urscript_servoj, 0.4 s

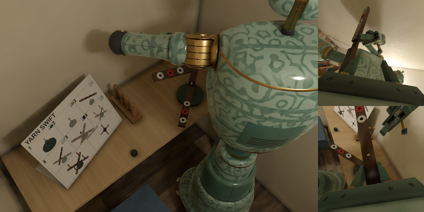R joints 22 5 -51 103 -155 81 -95, 319 143 273, 0 79 -62, 79 38 49, 36. L joints 56 67 -94 82 -37 103 -55, 326 267 342, -21 -98 4, 26 -2 96, 62. Torso joints 524. Base. Camera -690 325 1261, 60 4 -80, 7 -100 0
servoj([0.3828, 0.0821, -0.8849, 1.8057, -2.6976, 1.4093, -1.6595]) # right
rq_move(172) # right
servoj([0.9696, 1.1686, -1.6380, 1.4346, -0.6392, 1.7996, -0.9671]) # left
rq_move(112) # left
set_torso([0.524])
set_base([0.000, 0.000, 0.0000])

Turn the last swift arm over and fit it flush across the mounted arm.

servoj([0.4778, 0.0549, -1.0406, 1.7149, -2.7932, 1.4611, -1.3112]) # right
rq_move(196) # right
